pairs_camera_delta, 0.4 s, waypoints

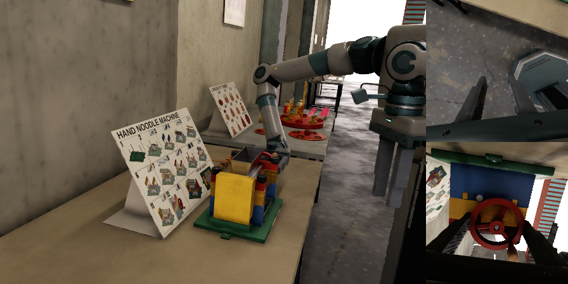R 160 81 1124, -36 25 -90, 93 14 -34, 96. L 344 106 684, -5 96 27, -8 -27 96, 40. Base. Camera 483, 5 -96 -27

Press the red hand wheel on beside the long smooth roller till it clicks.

R: position x=+0 y=-1 z=+2 rotation rx=-0.7 ry=+0.1 rz=+0.4 grip=+24 | L: position x=+0 y=+0 z=+0 rotation rx=+0.1 ry=-0.2 rz=-0.1
